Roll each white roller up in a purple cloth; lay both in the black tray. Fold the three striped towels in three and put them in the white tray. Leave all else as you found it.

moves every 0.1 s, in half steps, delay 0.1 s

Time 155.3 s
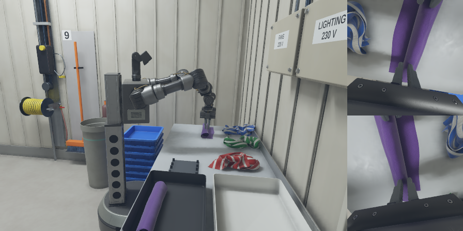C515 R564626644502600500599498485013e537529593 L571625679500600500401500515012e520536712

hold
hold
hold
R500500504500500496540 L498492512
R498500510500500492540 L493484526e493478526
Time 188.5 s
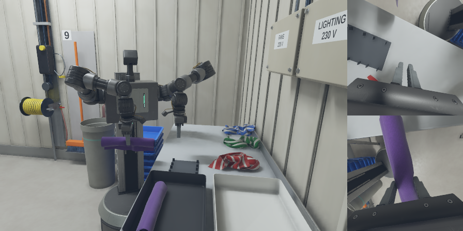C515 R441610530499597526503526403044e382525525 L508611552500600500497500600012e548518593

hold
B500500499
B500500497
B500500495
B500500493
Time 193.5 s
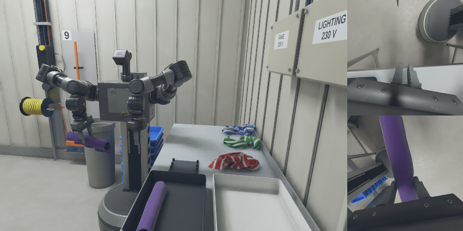C515 R384610534511597523458526413044e329525556 L454610523500600500543500590012e508518541

B507500500
B508500500
B509500501
B510500501
B511500500
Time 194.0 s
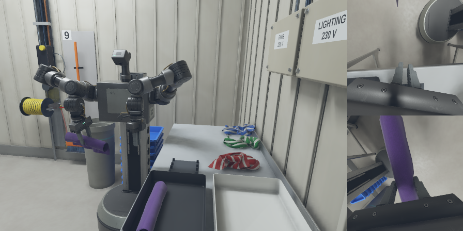C515 R384610530511597523458526413044e329525551 L454610519500600500543500590012e508518536

B510500500
B510500500
B510500500
B509500500
B508500500
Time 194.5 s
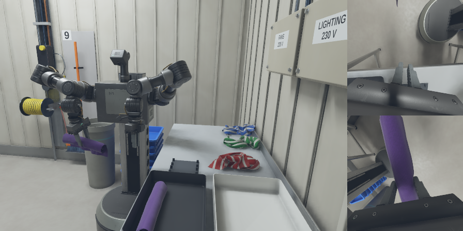C515 R383610524511597523458526413044e328525546 L453610513500600500543500590012e507518531

B507500500
B505500500
B504500500
hold
hold
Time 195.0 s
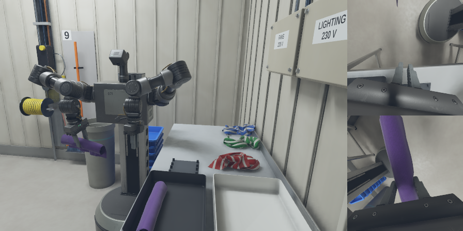C515 R383610521511597523458526413044e328525544 L452610510500600500543500590012e507518528

B501500500
B503500500
B505500500
R500498498 B506500500
B507500500
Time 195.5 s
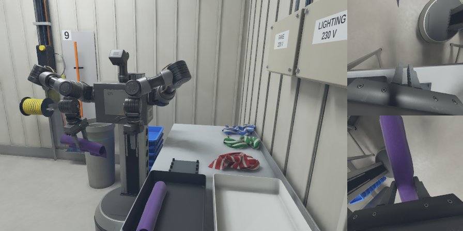C515 R382610520511597523458526413044e327525542 L452610509500600500543500590012e507518527

B508500500
B509500500
B510500500
B511500500
B511500500
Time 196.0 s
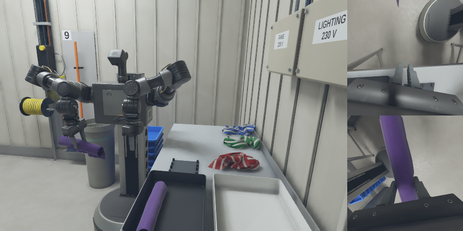C515 R382610515511597523458526413044e327525537 L451610504500600500543500590012e506518522

B510500500
B509500500
B509500500
B508500500
B507500500
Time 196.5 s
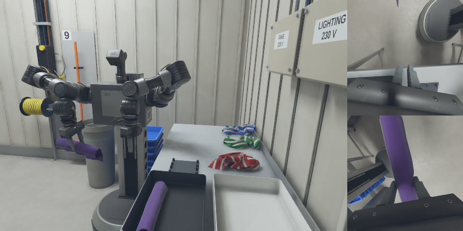C515 R381610510511597523458526413044e326525532 L451610499500600500543500590012e505518517

B505500500
B503500500
B502500500
hold
B501500500
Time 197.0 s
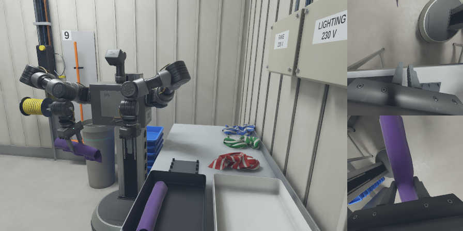C515 R381610508511597523458526413044e326525530 L450610497500600500543500590012e505518515

B503500500
B505500500
B506500500
B507500500
B509500500
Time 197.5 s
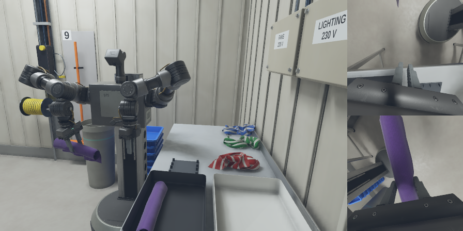C515 R380610506511597523458526413044e325525528 L450610494500600500543500590012e505518512

B510500500
B510500500
B510500500
B510500500
B510500500
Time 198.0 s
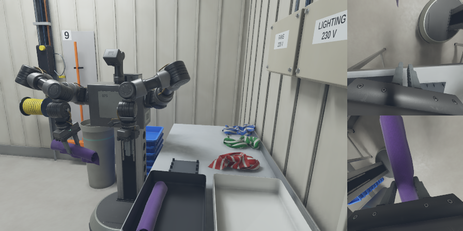C515 R380610501511597523458526413044e325525522 L449610489500600500543500590012e504518507

B510500500
B509500500
B507500500
B506500500
B505500500
